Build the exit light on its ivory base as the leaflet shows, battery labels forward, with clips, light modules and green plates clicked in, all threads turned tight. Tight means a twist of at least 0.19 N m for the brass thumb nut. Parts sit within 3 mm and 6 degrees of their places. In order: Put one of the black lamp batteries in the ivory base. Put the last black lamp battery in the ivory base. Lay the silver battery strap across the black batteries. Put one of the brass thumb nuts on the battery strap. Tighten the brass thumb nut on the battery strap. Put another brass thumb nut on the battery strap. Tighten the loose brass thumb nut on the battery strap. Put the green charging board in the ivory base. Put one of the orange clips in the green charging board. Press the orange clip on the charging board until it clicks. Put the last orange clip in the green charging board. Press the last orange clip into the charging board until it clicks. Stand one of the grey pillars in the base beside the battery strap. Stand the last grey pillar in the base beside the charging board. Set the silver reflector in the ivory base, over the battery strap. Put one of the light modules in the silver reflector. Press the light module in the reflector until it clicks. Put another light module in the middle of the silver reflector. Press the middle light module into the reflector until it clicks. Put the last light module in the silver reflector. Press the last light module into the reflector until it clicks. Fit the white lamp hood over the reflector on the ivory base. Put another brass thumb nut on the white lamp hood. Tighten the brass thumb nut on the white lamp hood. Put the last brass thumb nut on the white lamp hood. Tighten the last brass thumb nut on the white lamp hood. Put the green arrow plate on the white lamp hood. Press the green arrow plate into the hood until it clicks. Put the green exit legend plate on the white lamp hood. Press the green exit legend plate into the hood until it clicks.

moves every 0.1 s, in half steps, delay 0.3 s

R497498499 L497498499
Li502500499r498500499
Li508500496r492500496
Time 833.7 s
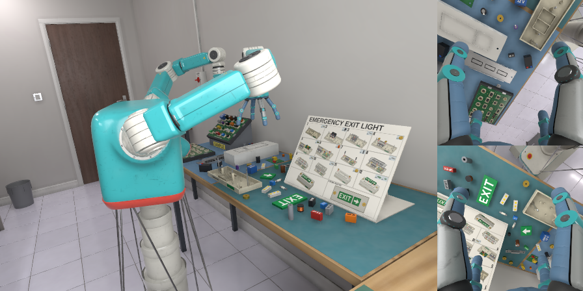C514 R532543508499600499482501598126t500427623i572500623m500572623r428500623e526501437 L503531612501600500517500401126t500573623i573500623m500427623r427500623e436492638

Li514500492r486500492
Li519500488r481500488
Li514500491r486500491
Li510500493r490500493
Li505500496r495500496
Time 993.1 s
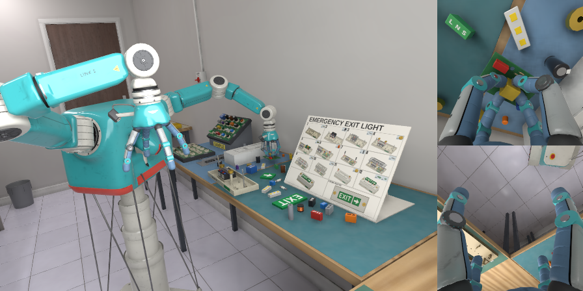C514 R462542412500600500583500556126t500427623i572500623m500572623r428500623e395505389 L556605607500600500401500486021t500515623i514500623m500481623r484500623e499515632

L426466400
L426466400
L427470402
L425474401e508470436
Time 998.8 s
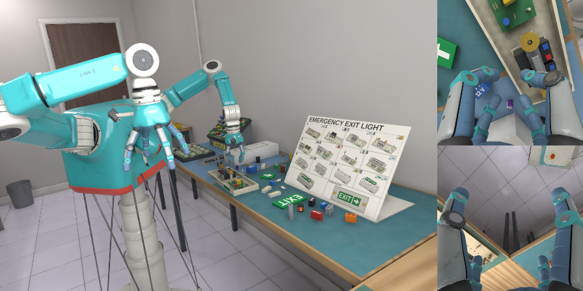C514 R462542412500600500583500556126t500427623i572500623m500572623r428500623e395504389 L511596570500600500425500434040t500527623i527500623m500473624r473500624e496497625

B508500492
B522500477
B536499459
R506502495 L506502495 B546498447
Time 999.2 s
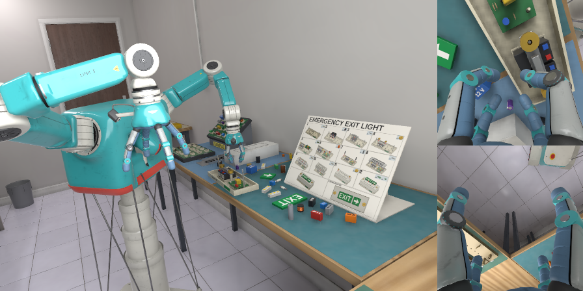C514 R462542412500600500583500556126t500427623i572500623m500572623r428500623e395504389 L511596570500600500424500434040t500527623i527500623m500473624r473500624e496498625

R497498499 L501498497 B553497439
B553495443
B546495455
B535494474
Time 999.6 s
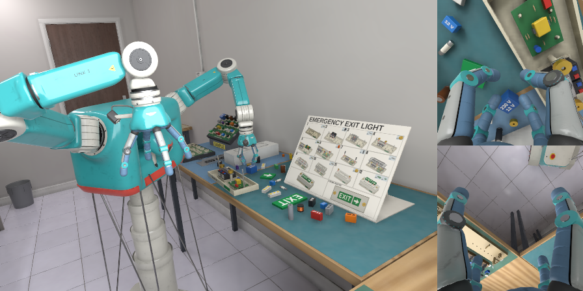C514 R462541400500600500589500545126t500427623i572500623m500572623r428500623e392504385 L532596550500600500417500445040t500527623i527500623m500473624r473500624e528498603

R495494504 B521492498
R497494504 L496496506
hold
hold
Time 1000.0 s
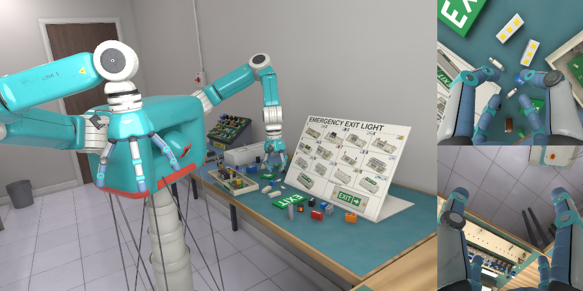C514 R458542386500600501596500530126t500427623i572500623m500572623r428500623e387504384 L551596523499600500409500459040t500527623i527500623m500473624r473500624e552498581

hold
R500500500
hold
hold
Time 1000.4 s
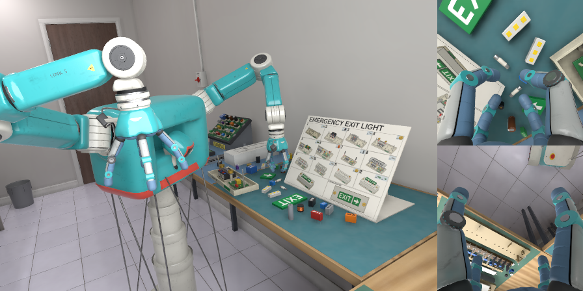C514 R462541387500600500594500533126t500427623i572500623m500572623r428500623e392504382 L551596527500600500410500456040t500527623i527500623m500473624r473500624e551498584

hold
hold
hold
L503480512500498500500 B500500500
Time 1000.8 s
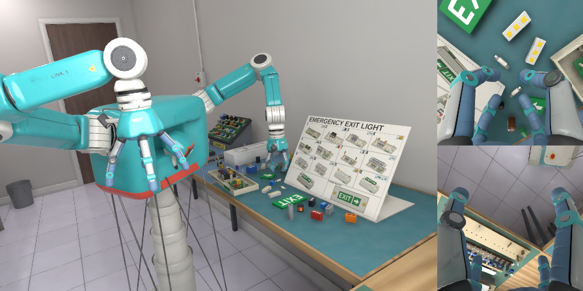C514 R463542387500600500594500533126t500427623i572500623m500572623r428500623e392504382 L551596527500600500410500456040t500527623i527500623m500473624r473500624e551498584

L507460523500496500500
L518436536500492500500e479492571
L523416551500488500500e468494589
L532404560500484500500e459488589
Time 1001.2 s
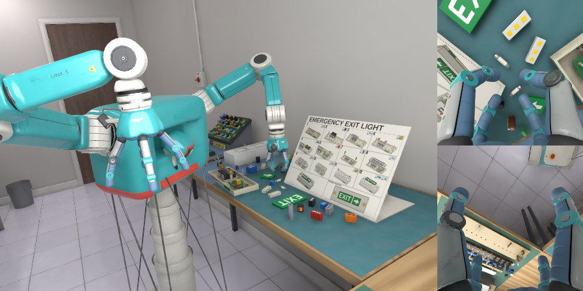C514 R463542386500600500594500533126t500427623i572500623m500572623r428500623e392504382 L552595528500600500410500456040t500527623i527500623m500473624r473500624e550497585

L540400558500482500500
L548402557500480500500
L553406558500478500500
L561408557502478499500
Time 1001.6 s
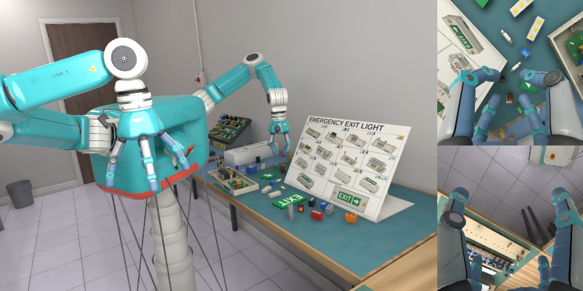C514 R463542387500600500594500533126t500427623i572500623m500572623r428500623e392505382 L557578538500600500415500448040t500527623i527500623m500473624r473500624e543495603

L569412553502476499500
L576418550502474499500e492488502
L582422549500474500500e500484487
L588432548500474500500
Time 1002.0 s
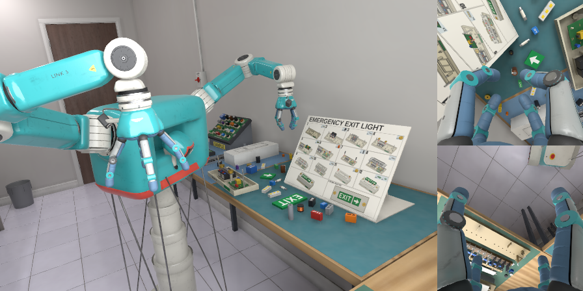C514 R463542387500600500594500533126t500427623i572500623m500572623r428500623e392504382 L569557551500600499424500435040t500527623i527500623m500473624r473500624e535495615

L595450549502474499500
L596492546502474499500
L587536542502474499500
L560580531502474499500
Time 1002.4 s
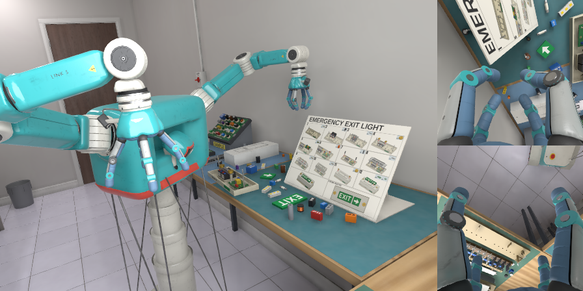C514 R463542387500600500594500533126t500427623i572500623m500572623r428500623e392505382 L586541562500600499438499421040t500527623i527500623m500473624r473500624e535492613

L534606519501476497500e519528493
L514618511501478497500e515528499
L502618504499478498500e516532501
L498622501499478498500e517542503
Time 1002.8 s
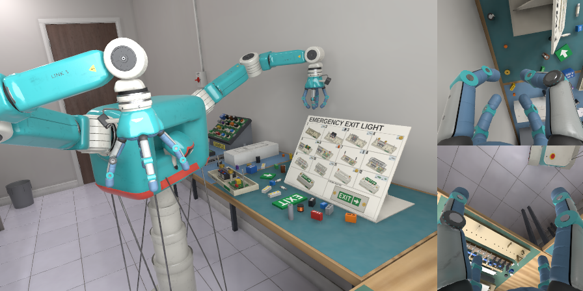C514 R463542387500600500594500533126t500427623i572500623m500572623r428500623e392504382 L604548571499600500455500411040t500527623i527500623m500473624r473500624e541495606

L498620501499480498500e520548499
L498612501500484500500e522544489
L498602501500488500500
L498576501499492498500
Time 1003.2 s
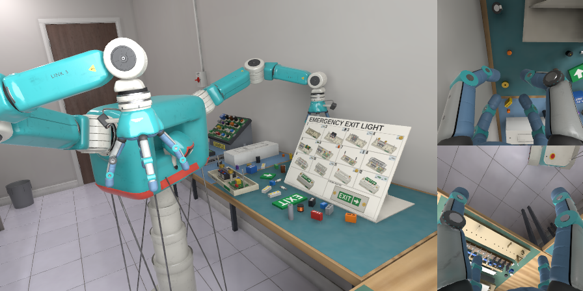C514 R463542387500600500594500533126t500427623i572500623m500572623r428500623e392504382 L606575572500600500471500404040t500527623i527500623m500473624r473500624e545503606

L498548501499494498500
L498520501
hold
hold
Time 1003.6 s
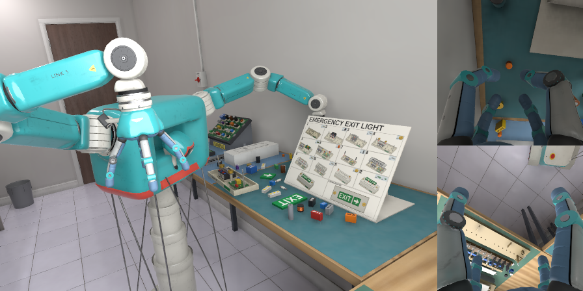C514 R463542387500600500594500533126t500427623i572500623m500572623r428500623e392504382 L606597572500600500480500402040t500527623i527500623m500473624r473500624e549511604

hold
hold
L501514502t500495500i496500501m500506500r506500500
L501534502
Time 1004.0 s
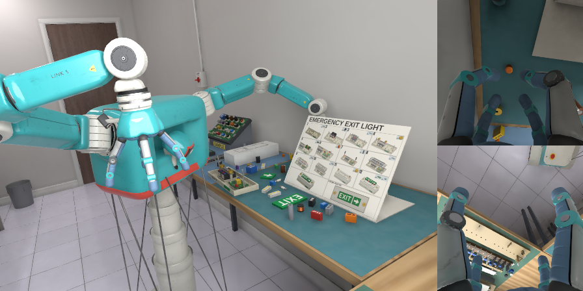C514 R463542387500600500594500533126t500427623i572500623m500572623r428500623e392504382 L606600572500600500482500402040t500527623i527500623m500473624r473500624e550513603

L501550502t500495500i495500500m500506500r506500500
L501556502t500495500i494500500m500506500r506500500
L499546503t500495500i494500500m500506500r506500500
L499528503t500495500i494500500m500506500r506500500
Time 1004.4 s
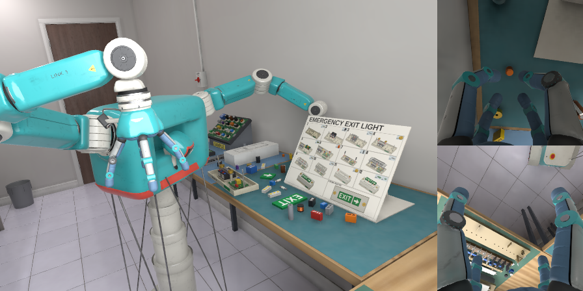C514 R463542387500600500594500533126t500427623i572500623m500572623r428500623e392504382 L607605572500600500481500402031t500522623i524500624m500477624r478500624e551516602

L498512501t500495500i494500500m500507500r507500500
Lt500495499i494500499m500507499r507500499
Lt500495500i494500500m500507499r507500499
Lt500495500i494500499m500506499r506500499
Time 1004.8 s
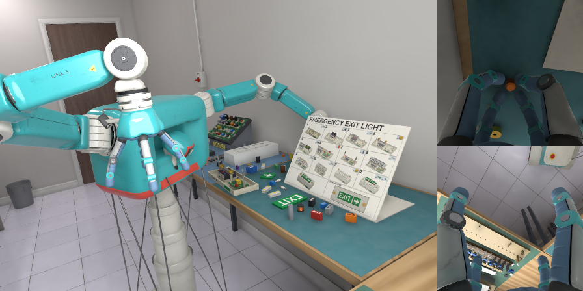C514 R463542387500600500594500533126t500427623i572500623m500572623r428500623e392504382 L607614572500600500481500402019t500516623i517500624m500484624r484500624e553521600

Lt500499499i497500498m500504498r503500498
Lt500495496i491500494m500510494r510500494
L500496500t500491493i485500491m500515490r515500490
L500478500500502500500t500489494i484500491m500516490r517500490
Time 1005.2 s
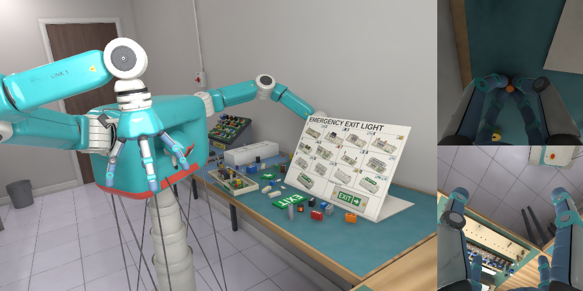C514 R463542387500600500594500533126t500427623i572500623m500572623r428500623e392504382 L607614572500600500481500402011t500513624i513500624m500488624r489500624e553521600

L500454500500504500500r516500491
L498424501500508500500m500515491e486458513
L498400501500510500500
L498384501500512500500
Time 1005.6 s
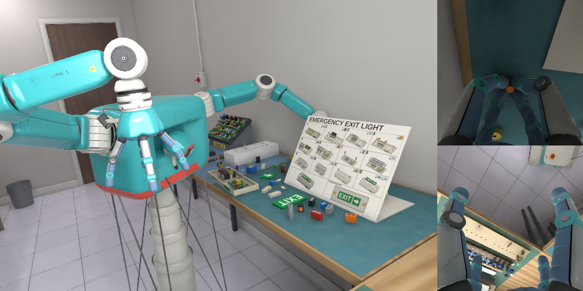C514 R463542387500600500594500533126t500427623i572500623m500572623r428500623e392504382 L607613572500600500481500402008t500512622i512500622m500490623r490500623e553520600

L498378501500514500500
L500376500500518500500
L497374499501520502500
L491376495501520502500e479462508
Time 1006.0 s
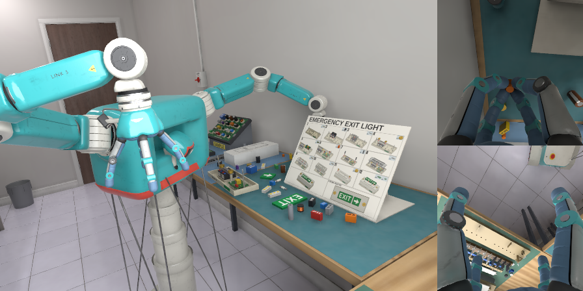C514 R463542386500600500594500533126t500427623i572500623m500572623r428500623e392504382 L607593572500600500474500403008t500512622i512500622m500490623r490500623e549510605

L481380489500520500500e478460506
L462388481500520500500e477462511
L444400472500522500500
L422426460500522500500
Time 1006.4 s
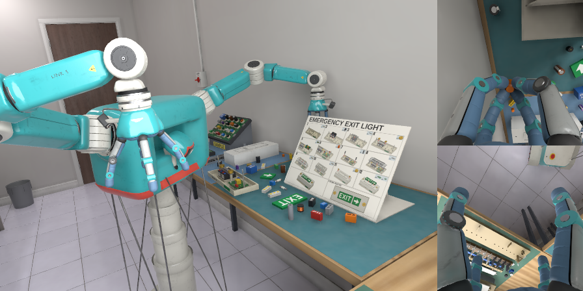C514 R463542387500600500594500533126t500427623i572500623m500572623r428500623e392504382 L606566572500600500460500408008t500512622i512500622m500490623r490500623e544502608

L405458451501522502500
L397486444501522502500
L395506440498522501500
L394516438498522501500e491492504
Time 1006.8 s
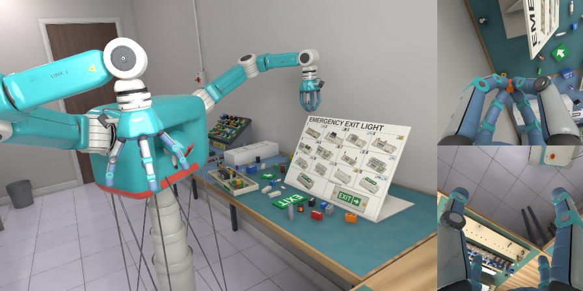C514 R463542387500600500594500533126t500427623i572500623m500572623r428500623e392504382 L594546565501600500446500416008t500512622i512500622m500490623r490500623e538495612

L398518437499522503500e497484490
L401522430501522502500e507482474
L409528424500522500500e515480459
L422540423498520501500e522480445
